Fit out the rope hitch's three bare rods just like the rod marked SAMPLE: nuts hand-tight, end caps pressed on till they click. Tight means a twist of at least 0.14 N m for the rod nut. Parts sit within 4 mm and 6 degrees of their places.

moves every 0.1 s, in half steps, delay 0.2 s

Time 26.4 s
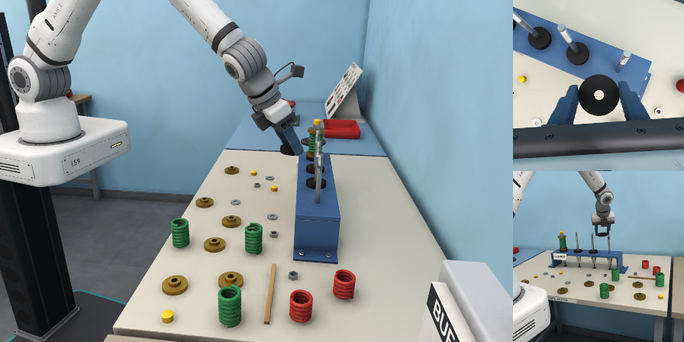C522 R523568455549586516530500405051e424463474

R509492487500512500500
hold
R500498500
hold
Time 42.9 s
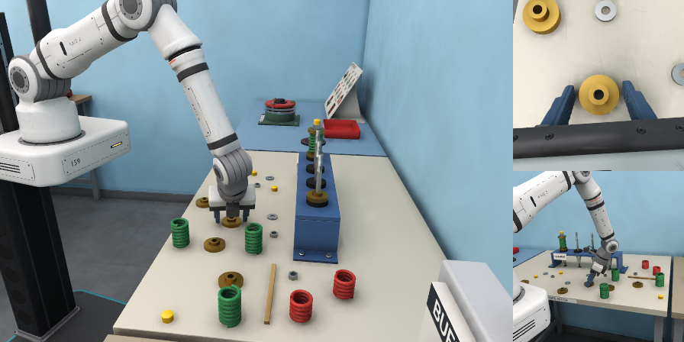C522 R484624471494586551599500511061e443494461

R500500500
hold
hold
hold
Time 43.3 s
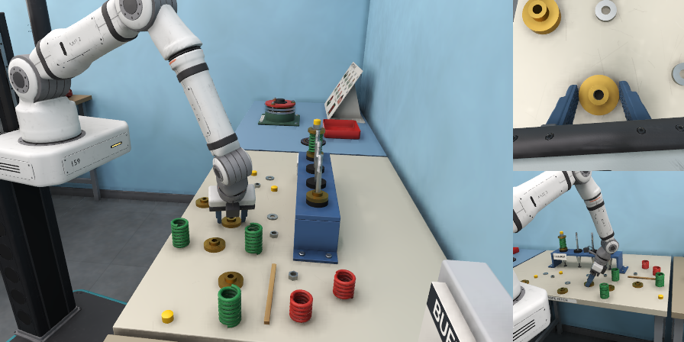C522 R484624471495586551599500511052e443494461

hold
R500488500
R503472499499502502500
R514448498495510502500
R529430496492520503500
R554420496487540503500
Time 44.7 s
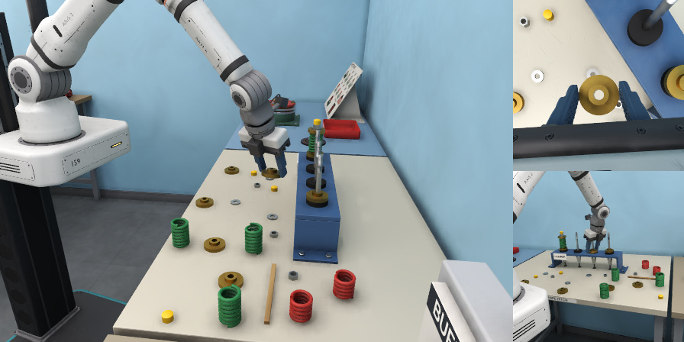C522 R512587471527592529577498436052e433471475

R569404514511558487500
R579422517510544489500
R586448521507528490500
R576488518504514496500
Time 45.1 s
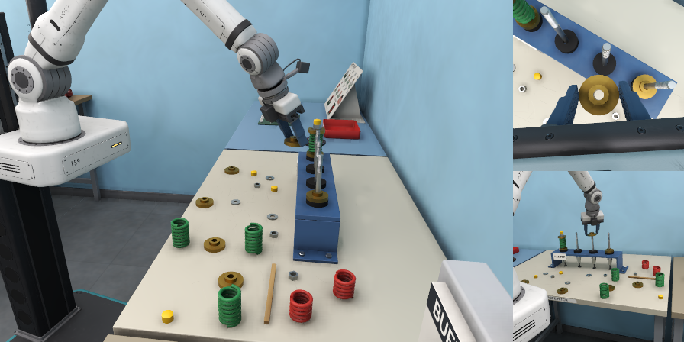C522 R527567473544588520543499410052e427463481

R554518513
R526530506
R506524501
R498516499
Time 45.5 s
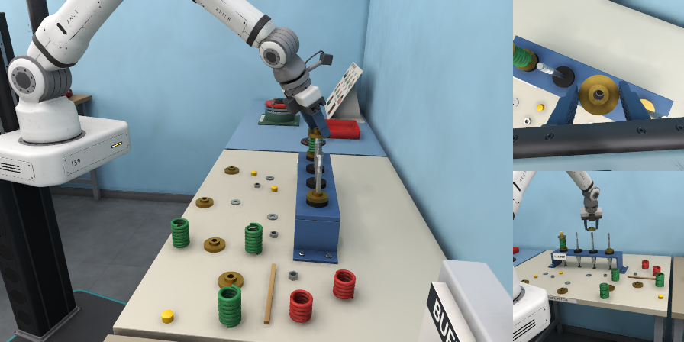C522 R540566477548586518535500406052e433468484

R498512499
hold
hold
hold
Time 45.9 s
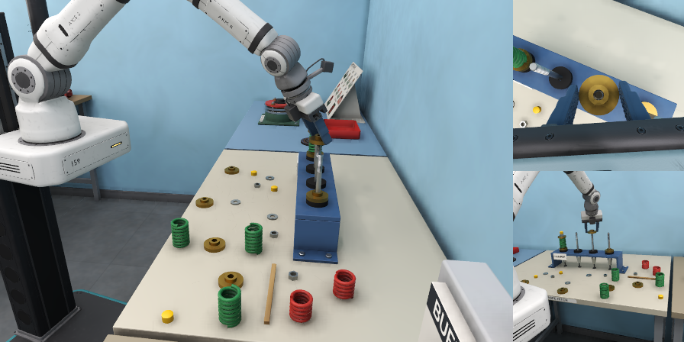C522 R541569477548586518535500406052e435471483

R497508501
R499522502
R500546500
R500562500
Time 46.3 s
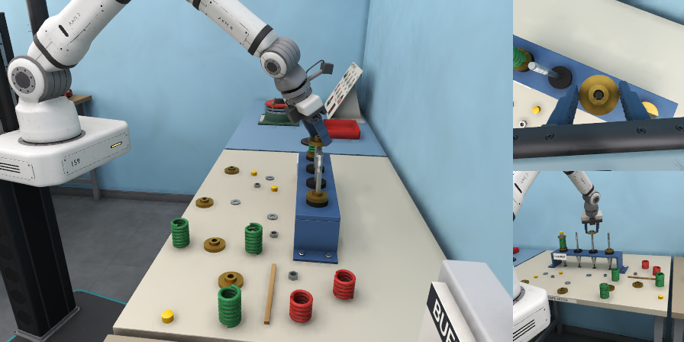C522 R540571477548586518535500406052e435471483

R498574499
R498576499
R497570501
R498558499498500499500
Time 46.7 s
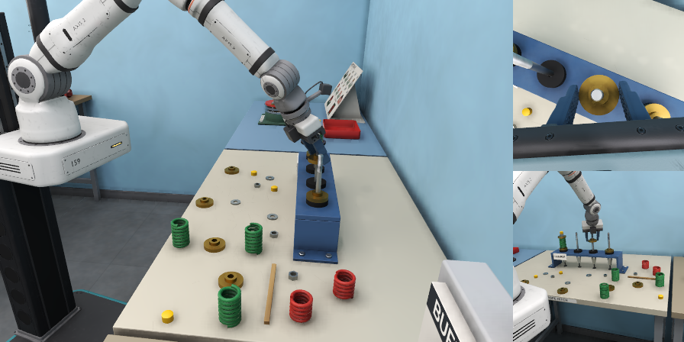C522 R541584477548586518535500406052e439477482

R500538500
R500522500
hold
hold
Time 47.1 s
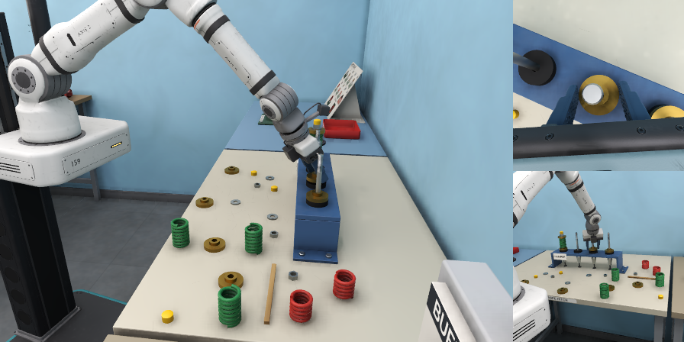C522 R541595477548586518535500406052e444483481

R497498501
hold
hold
R500498500500500500514
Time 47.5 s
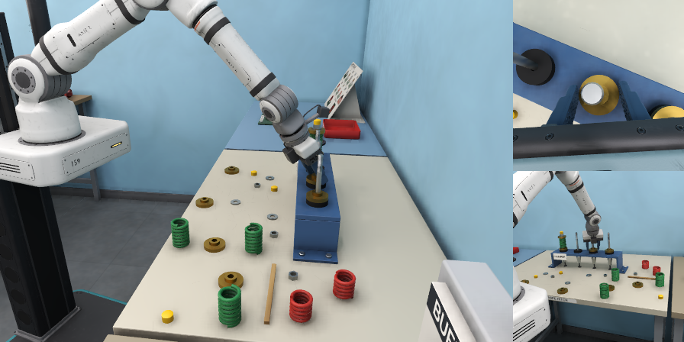C522 R541596477548586518535500406052e444484481

R500498500500500500513
hold
hold
hold
hold
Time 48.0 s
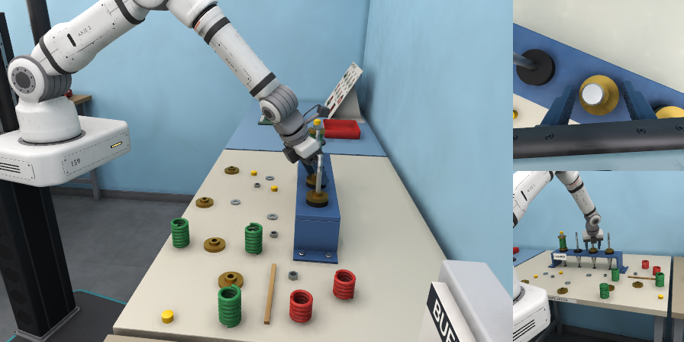C522 R541595477548586517535499406065e444484481

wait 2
R490496497
R479490494
R457482487500496500500
R436478486500492500508
R412488496502476501500
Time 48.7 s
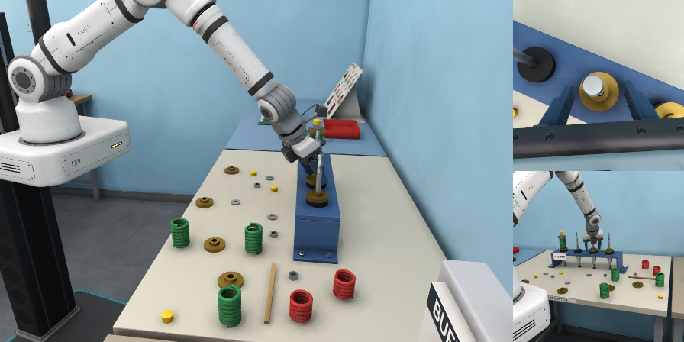C522 R539595476548586517535499406065e443482481

R399500514502458501500
R394516529500442500500
R395524539500432500500
R393530545501428503500
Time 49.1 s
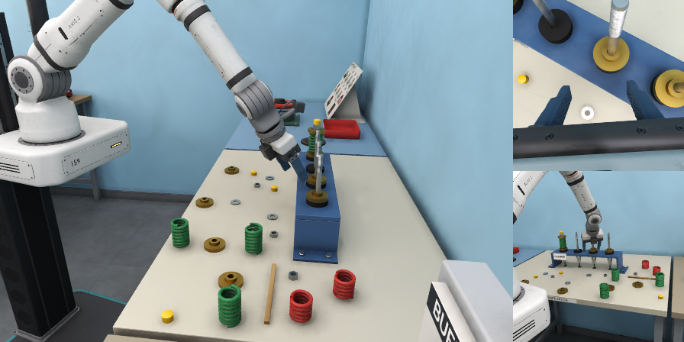C522 R523592476545586525549500413073e436474478

R394530543501428503500
R393530545501428503500
R394530543502428501500
R392532542502428501500
